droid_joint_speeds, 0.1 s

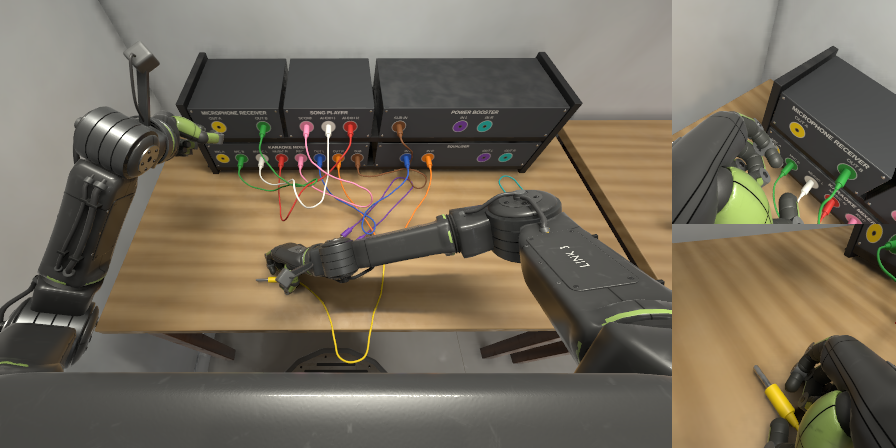R joints 60 13 -110 95 -157 31 -93, 329 140 -3, -29 36 -89, 79 62 -1, 15, tips 17 26 106, 17 68 108, 6 43 73, -10 41 63, -22 40 56. L joints 26 36 -15 126 20 -92 105, 523 238 267, 55 -52 -66, -56 -81 17, 14, tips 17 -27 106, 17 -68 107, 6 -44 74, -10 -40 66, -21 -39 59. Torso joints 445. Base. Head 0 58. Camera 91 2 640, 52 0 -85, 0 -100 0

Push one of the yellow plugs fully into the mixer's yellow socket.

[0.00, 0.00, 0.00, 0.00, 0.00, 0.00, 0.00, 0.92, 0.008, -0.016, 0.008, 0.001, 0.014, 0.009, 0.000, 0.000, 0.000, -0.008, 0.002, -0.019, -0.008, 0.010, -0.017, 0.00, 0.00, 0.00, 0.00, 0.00, 0.00, 0.00, 0.85, 0.000, 0.000, 0.000, 0.000, 0.000, 0.000, 0.000, 0.000, 0.000, 0.000, 0.000, 0.000, 0.000, 0.000, 0.000, 0.000, 0.000, 0.000, 0.00, 0.00, 0.00]
